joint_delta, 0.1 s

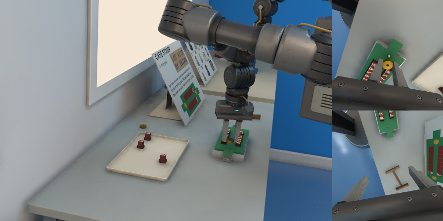R joints 127 30 -112 123 -70 25 70, 439 -200 252, 0 0 -100, 93 37 0, 104. L joints 99 15 -113 136 -67 -13 158, 355 120 66, 6 -7 -100, 76 65 0, 25. Torso joints 765. Camera -222 1287 561, 55 -77 -31, -80 -60 7

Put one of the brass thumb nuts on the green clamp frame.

L496504496507499490502494
